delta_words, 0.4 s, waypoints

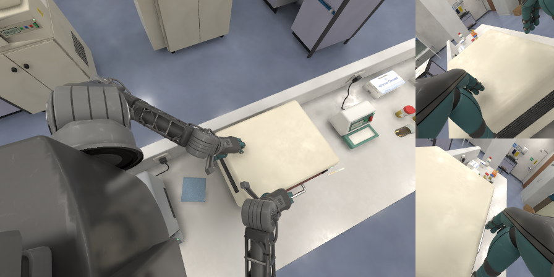R 226 686 30, 0 100 0, 95 0 32, 96, tips 15 -12 123, 21 106 124, 4 106 125, -13 107 122. L 82 689 197, 0 100 0, -95 0 -32, 96, tips 15 12 123, 21 -106 124, 4 -106 125, -13 -107 122. Base. Camera 1025, 0 93 36, 100 0 0

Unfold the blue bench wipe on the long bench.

R left 4 down 5 near 13 ccw 2 close 12t500511501i500489501m500489500r500488500 L up 2 cw 2 close 12t500489501i500511501m500511500r500512500 B500500500
